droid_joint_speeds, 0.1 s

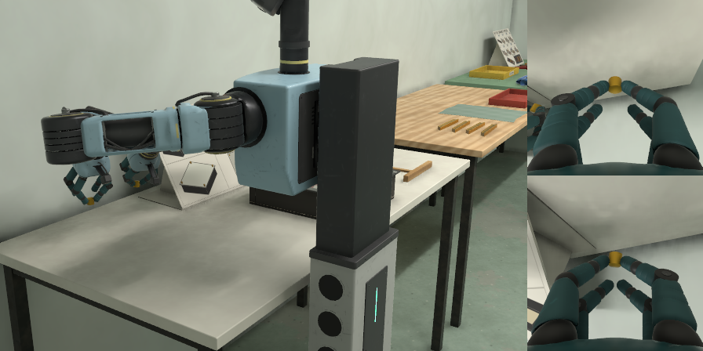R joints 63 11 -76 83 17 -93 -3, 601 -44 914, 66 -26 -70, 37 93 0, 12, tips 20 -14 132, 19 14 131, -19 10 131, -19 -10 131. L joints 86 47 -94 102 68 -64 -47, 564 156 925, 41 -13 -90, 31 95 0, 13, tips 19 14 131, 19 -15 131, -19 -26 131, -19 26 131. Torso joints 693. Base. Camera -674 1162 1446, 55 -78 -30, -82 -57 0

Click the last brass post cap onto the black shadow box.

[0.02, 0.04, 0.01, 0.38, 0.04, -0.33, 0.10, 1.00, 0.000, 0.000, 0.000, 0.000, 0.000, 0.000, 0.000, 0.000, 0.000, 0.000, 0.000, 0.000, 0.04, 0.32, 0.04, 0.49, 0.05, -0.05, -0.08, 1.00, 0.000, 0.000, 0.000, 0.000, 0.000, 0.000, 0.000, 0.000, 0.000, 0.000, 0.000, 0.000, 0.000, 0.000, 0.000, 0.00]
